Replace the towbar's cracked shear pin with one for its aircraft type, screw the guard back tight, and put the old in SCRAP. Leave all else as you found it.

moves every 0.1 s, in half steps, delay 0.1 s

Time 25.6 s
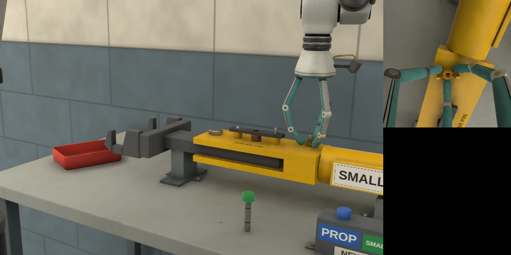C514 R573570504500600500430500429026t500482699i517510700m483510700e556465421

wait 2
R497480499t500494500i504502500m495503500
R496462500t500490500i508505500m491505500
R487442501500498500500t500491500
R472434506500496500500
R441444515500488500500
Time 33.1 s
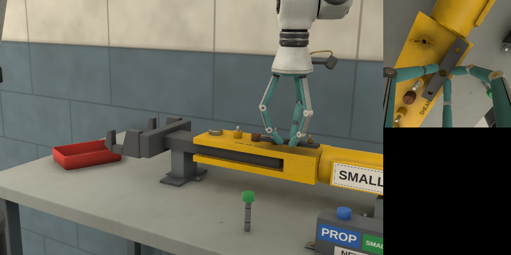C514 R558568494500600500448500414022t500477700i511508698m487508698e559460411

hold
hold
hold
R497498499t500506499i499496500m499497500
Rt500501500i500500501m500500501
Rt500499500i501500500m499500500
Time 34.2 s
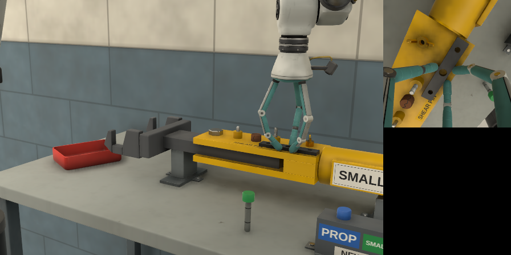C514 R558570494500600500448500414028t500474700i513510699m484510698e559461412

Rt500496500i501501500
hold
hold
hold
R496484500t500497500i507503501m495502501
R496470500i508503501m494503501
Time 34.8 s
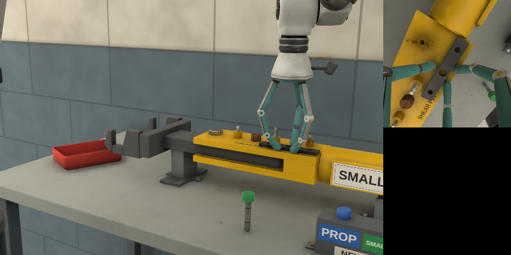C514 R558570494500600500448500414035t500469699i516511699m482511698e559461412

R495452502500496500500t500501500
R493442503500492500500t500503500i502500500m499501501
R489448509500482500500t500505500
R484460518500472500500t500501500i499499500m501500500
R478476525500462500500t500505499i493496498m507496498
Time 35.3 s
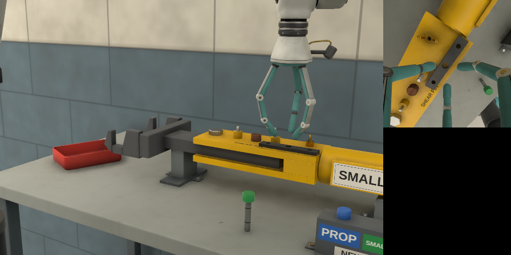C514 R557561495500600500454500411042t500471699i523514700m477514700e559458411

R476488530500456500500t500502500i500499500m500499500
R474494531500454500500t500504499i497498499m504498499
R474496531500452500500t500500501i504502501m496502501
R473494532500452500500
R473494532500452500500
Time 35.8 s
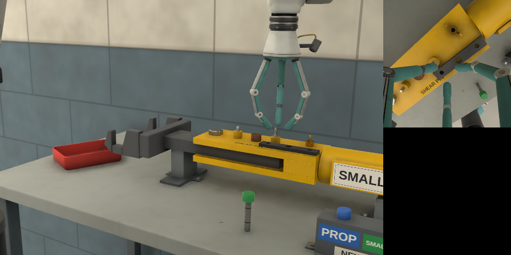C514 R553559501500600500484500401037t500474699i521512699m479512699e558458416

R473494532500452500500
R473494532500452500500e487502530
R473494532500452500500e486500533
R473494534500452500500
R475494533502450499500
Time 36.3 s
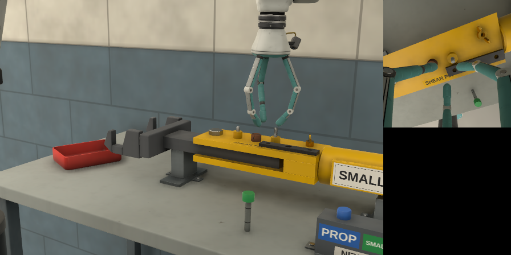C514 R548559508499600500518500402040t500474700i523513699m477513700e555458423

R474496531502452499500
R478496525502460499500
R480496520500468500500
hold
hold
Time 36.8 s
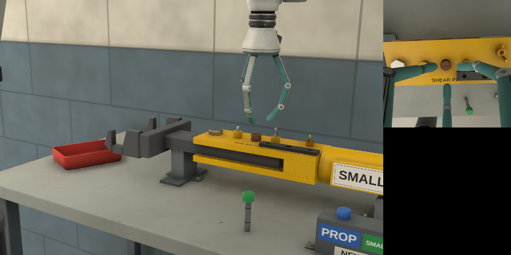C514 R544558513499600500546500411040t500474700i523513699m477513700e552459428

hold
hold
hold
R497514499t500502500i499499500m502499500
R497530499501498497500t500507498i493496498m508496498
R497548499t500502500i498499500m502499500
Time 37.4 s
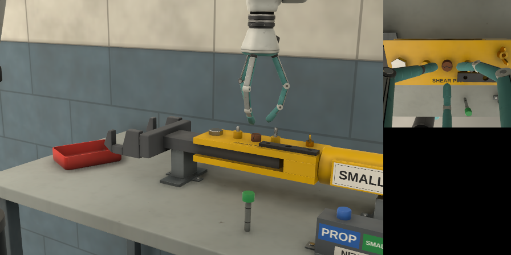C514 R544560514499600500548500412038t500475700i522513699m478513699e552459429

R496556500t500505499i495497499m505497499
R496548500t500498501i502501501m498501501
R497532499
R499516498
hold
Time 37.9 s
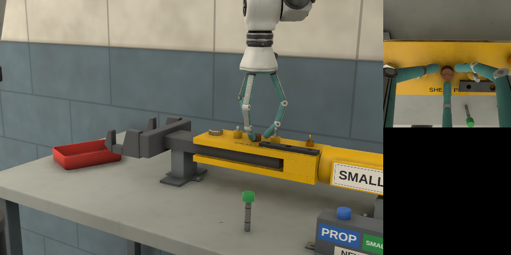C514 R544569514500600500549500413033t500477700i520511699m481511699e551464430

R497500499
Rt500503500i498499500m502499500
Rt500506500i496498500m504498500
hold
Rt500506500i496498500m504497500
Rt500506500i496498500m504497500
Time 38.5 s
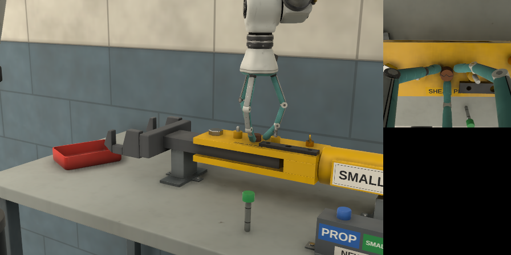C514 R544570514500600500549500413025t500482700i517510699m484510699e551465431

Rt500501500i496498500m504497500
Rt500502499i500499500m501499500
Rt500508497i492495497m508495497
Rt500515495i485491494m516491493
Rt500519493i479488491m522487490
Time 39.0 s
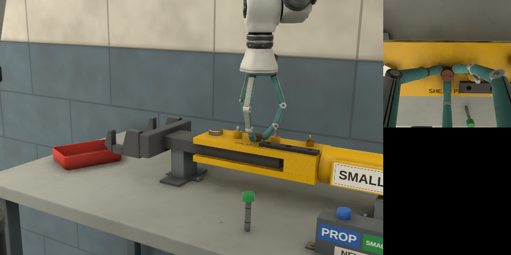C514 R544570514500600500549500413020t500485700i514508699m485509700e551465431

Rm521487491
Rt500517494
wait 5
R499496498
hold
hold
R499486498
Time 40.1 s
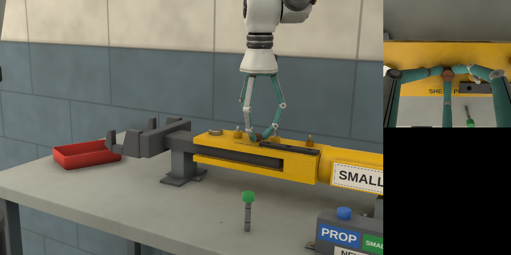C514 R544570514500600500549500413018t500486699i514508699m486508699e551465430

R499474498
R497448499i480490492
R497422499
R497398499
R493384499
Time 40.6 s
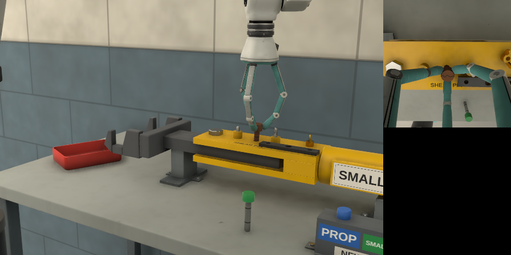C514 R544561514500600500549500413018t500486699i514508699m486508699e552462429

R478390505502500499500e499446494
R456406515506500499500
R425440529512500497500
R399466543516500497500
R379488552521500497500
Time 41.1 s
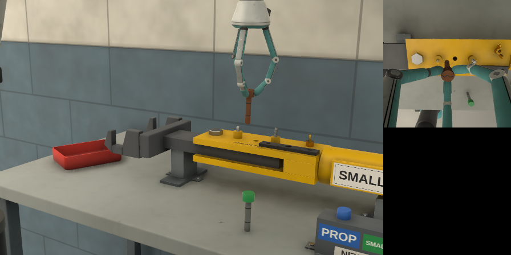C514 R537543517501600505549504413018t500486699i514508699m486509699e552451428

R367498555521500497500
R364502554523500497500e470490546
R362504555523500497500t500515495i479489491m521487491e466490550
R363504557525500498500e458490558
R363506557525500498500
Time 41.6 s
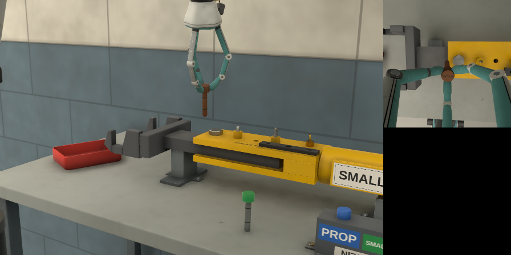C514 R511543529504598520549516414018t500486699i513508699m486509699e546449437

R365506556525500498500
R364506554523500497500
R365508556523500497500
R363508557523500497500
R363510557524498496500
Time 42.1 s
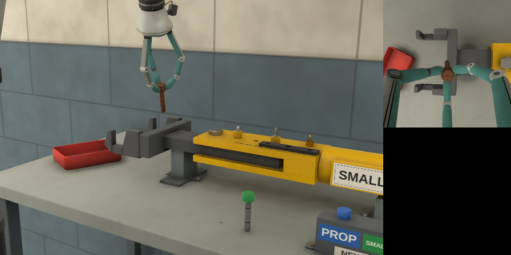C514 R483545542506593536549528418018t500486699i513508699m486508699e534447451

R365510556525498498500e411502570
R367516555525500498500
R373524554523500497500
R379542552523500497500
R386560549521500497500
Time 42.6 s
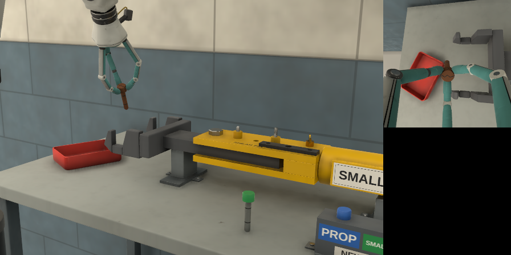C514 R457548555508586551550540423018t500486699i513508699m486508699e515448465

R397582544521500497500
R403598539519500498500
R411606535519500498500
R416606533518500496500e413608521
R433586526514500498500e431598513
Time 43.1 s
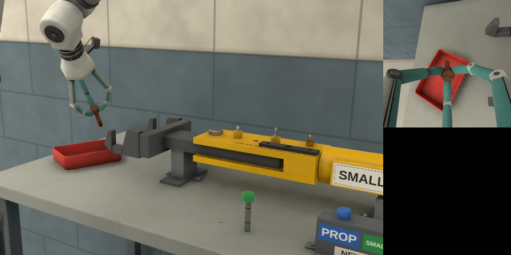C514 R437566565510578561551549429018t500486699i513508699m486508699e495462475

R451564518510500498500
R474534510
R488514503
hold
hold
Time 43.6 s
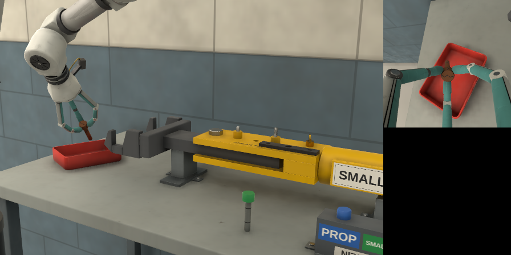C514 R429577568511575566551552432018t500486699i513508699m486508699e484476477

hold
R499498498502500499500
hold
R499504498
R498512496
R500526496
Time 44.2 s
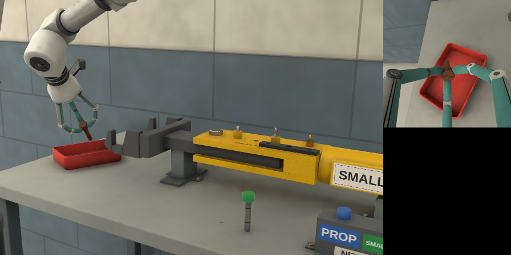C514 R429577568511574566552553432018t500486699i513508699m486508699e484476477

R501540493
R501546493
R499542494
R500530496
hold
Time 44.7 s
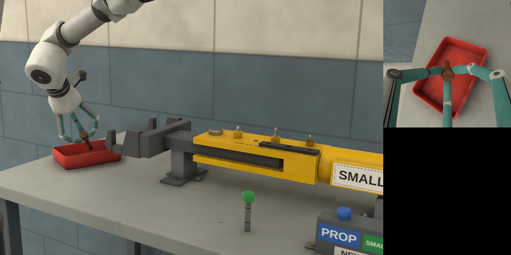C514 R429585567511574566551553432018t500486699i513508699m486508699e483481477

R498506496
hold
Rt500514496m522488490
hold
Rt500511497i484491494m517490493
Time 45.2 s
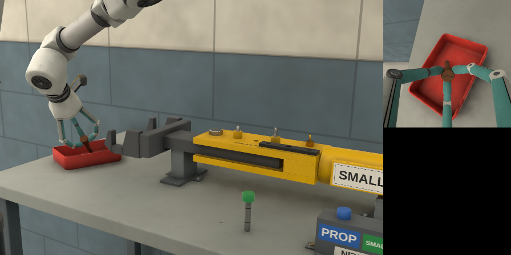C514 R429587567511574566551553432018t500486699i513508699m486509699e482483476

Rt500504499i494497498m505497498
Rt500500499i500501500m499500500
Rt500499499i501501500m499500500
Rt500498500i502501500m499500500
Rt500498500i502501500m499501500
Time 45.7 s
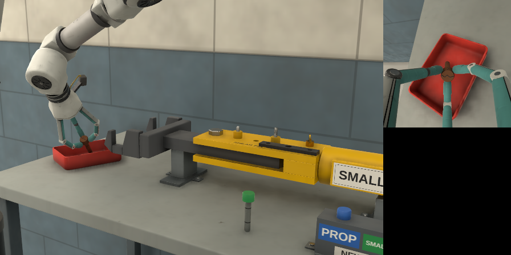C514 R429587567511574566551553432022t500484699i515509699m484510699e482483476

Rt500494500i505502500m496502500
Rt500493500i505502500m495503500
Rm496502500
Rm499500500
hold
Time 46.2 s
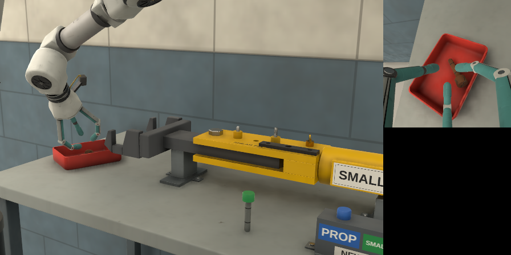C514 R429587567511574566551553432035t500477699i520512699m479513700e482483476

hold
hold
hold
R499500498
hold
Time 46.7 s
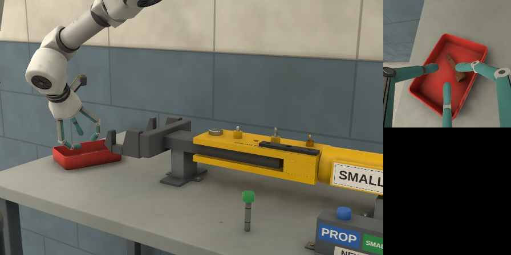C514 R429587567511574566551553432035t500476699i521512699m479512700e482483476

hold
hold
R498476496t500497500i502501500m498501500
R499452492
R499418487
R503396481
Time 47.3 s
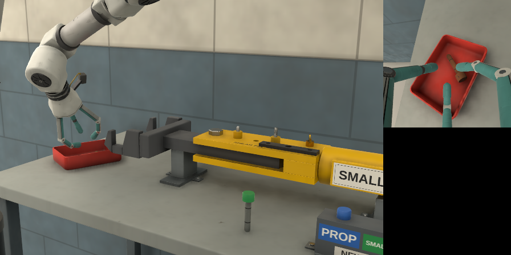C514 R429585567511574566552553433039t500474699i522513699m478513700e483481477

R510390474e541418499
R522398462497500499500
R539416450
R555436436496500500500
R572456422495500498500
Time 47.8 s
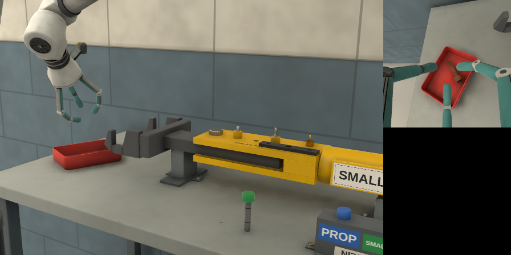C514 R432565561511575566552552432040t500473699i523513699m477513700e493465476

R585472412493502499500e591456464
R595486403493502499500e596458455
R600492401493502499500e597460448
R603496397493502499500e598464441
R603496397492502497500e596466435
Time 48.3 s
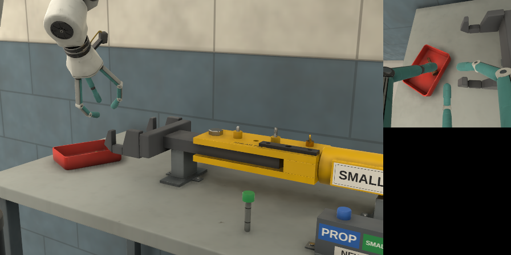C514 R450559543512577563552550430040t500473699i523513699m477513700e512456468

R601496398e591470433
R601496398492502497500e591472424
R601496398492502497500e587472420
R601498398492502497500e587472411
R601496398492502497500e584470403
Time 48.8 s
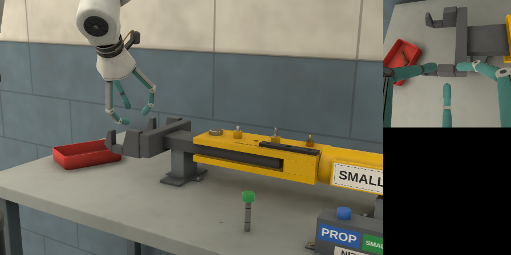C514 R473559522513579559551546427040t500473699i523513699m477513700e531449454

R599498399490500498500e579470397
R600500401487500499500e572466391
R600504401483502501500e574482377
R599512403477502503500e583510353
R600520405472502506500e581538339
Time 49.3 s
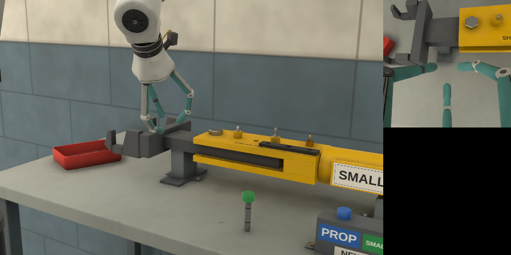C514 R494559501514583553552540424040t500473699i523513699m477513700e548443433

R601528407465500509500e572556332
R600532410459500512500e551556350
R599534412456500513500e538554365
R597536413454500514500e524546391
R596538416456498513500e515546410
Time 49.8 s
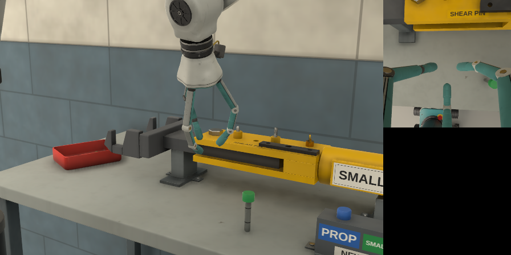C514 R516566481509595531549523416040t500473699i523513699m477513700e561453402

R590538418457498512500e509542428
R572528435465498509500
R551518453475500507500
R527510473
R511504486494500501500
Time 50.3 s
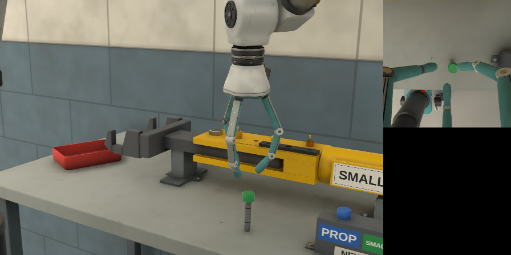C514 R533573464501600504548503413040t500473699i523513699m477513700e563460389

hold
hold
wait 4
R496498502
hold
hold
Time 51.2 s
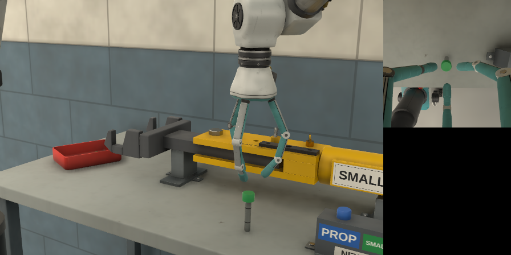C514 R534574462500600501548501412040t500473699i523513699m477513700e563460389

hold
R496514500t500502500i498499500m502499500
R494532501498500501500i496498499m504498499
R494550501t500508498i489493497m512493496
R494556501t500501500i499499500m502499500
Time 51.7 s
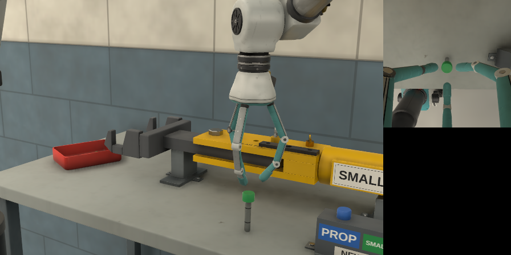C514 R534577463500600500548500412035t500475699i520512699m480512699e563461390

R496548500t500507498i493496498m507496498
R496534500499500498500t500497501i506503502m494504502
Rt500498501m495503501
Ri506504502
R497500499
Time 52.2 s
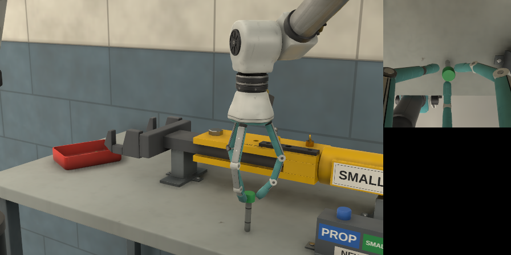C514 R534586463500600500548500412033t500477699i520511699m481511699e563465394

Rt500502500i497499500m502499500
Rt500504500i496498500m503498500
Rt500504500i496497500m503498500
Rt500504500i496498500m503498500
Rt500504500i496498500m503498500
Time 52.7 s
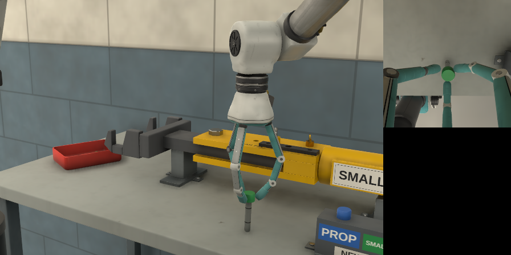C514 R534586463500600500548500412027t500480699i517510699m483510699e563465394

Rt500504500i496498500m503498500
Rt500504500i496497500m503498500
Rt500503499i496497498m504498499
Rt500510496i487492494m513493495
Rt500516494i478487490m521487491
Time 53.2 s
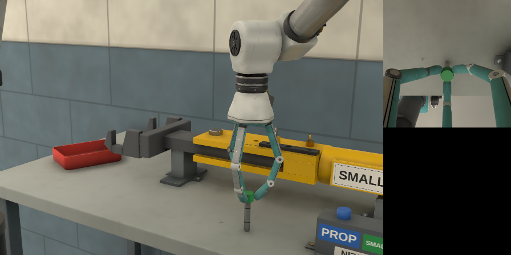C514 R534586463500600500548500412021t500484699i514508700m485509699e563465394

Rt500518493i477486489m524486489
Ri477487490m523486490
hold
hold
R497488499
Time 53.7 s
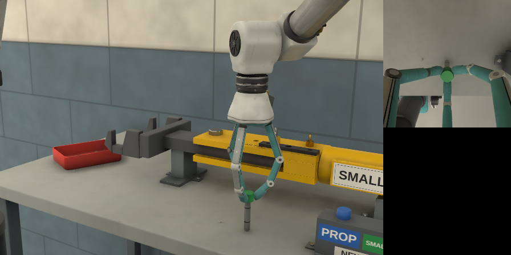C514 R534586463500600500548499412018t500486698i512508699m486509699e563465394

R497474499
R497450499
R496426500e503470472
R496400500e502458464
R498380501e501454458
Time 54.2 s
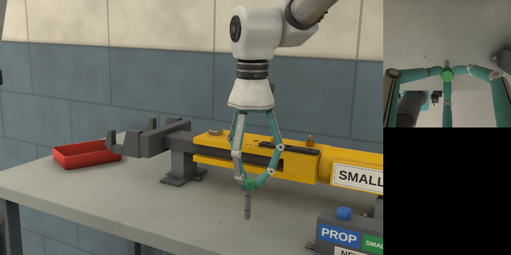C514 R534577463500600500548500412018t500486698i512508699m486509699e563463391

R497376503e499458463
R499376513e499458472
R504388538e497460503
R508406562e496466530
R515428592e493474567
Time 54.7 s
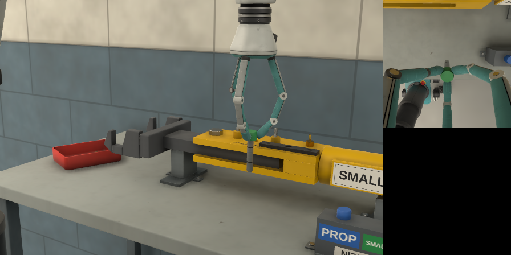C514 R535554466500600500548500412018t500486698i512508699m486509699e563453387

R519446612e488478586
R522462624
R520476624
R520490623
R520502618
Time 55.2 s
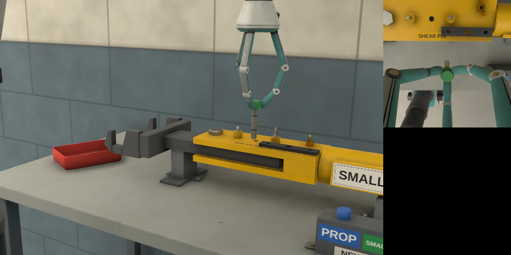C514 R539545489500600499548499412018t500486698i512508699m486509699e560449405

R519512612
R518514604
R512510582
R508508558
R503502531t500516494m524485489
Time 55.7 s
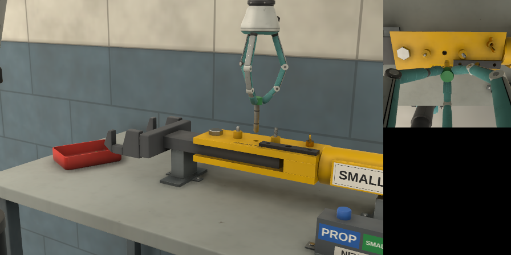C514 R543547511500600499548499412018t500486698i512508699m486509699e554453424

hold
hold
R498496501
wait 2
R498504501
R498510501498500501500
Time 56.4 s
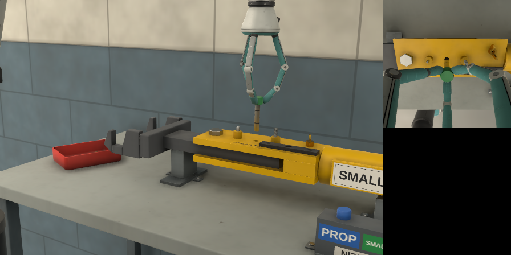C514 R544548514500600500548500412018t500485698i512508699m486509699e552454428

R498516501496500502500
R497518503e493510514
R497520503496500502500
R496520502
R497522499
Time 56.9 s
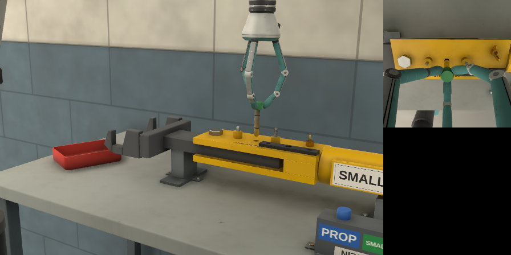C514 R544551514499600498548498413018t500485698i512508699m486509699e551455430

R497526499
R497534499
R497542499
R497548499
R497550497
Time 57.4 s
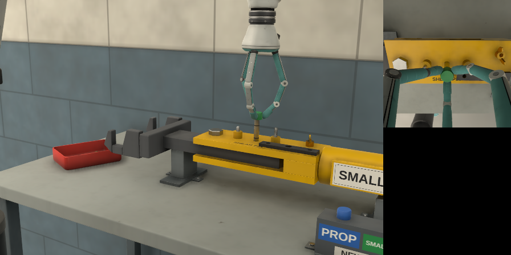C514 R544558514499600497548498412018t500485698i512508699m486509699e551459431

R497548499
R496542500
R496532500
R496522500
R497512499
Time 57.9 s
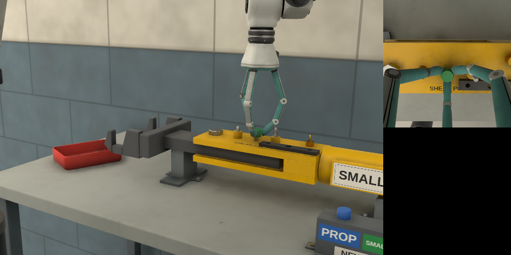C514 R544568514499600497548498413018t500485698i512508699m486509699e550464433

hold
hold
Rt500515495
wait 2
Rt500508498i489493496m512492495
Rt500501500i500500501m501500500
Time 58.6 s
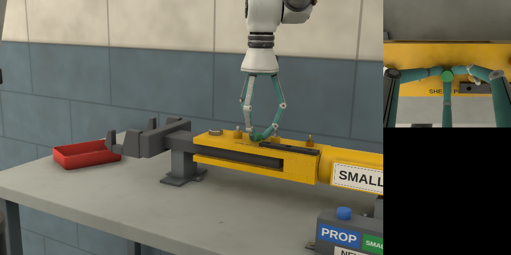C514 R544570514499600497548498413018t500485698i512508699m486508699e550465433

Rt500499500i501501500m499501500
Rt500499500i501501500m499501500
Rt500498499i501501499m499500499
Rt500498500i502501500m499501500
Rt500498500m499500500
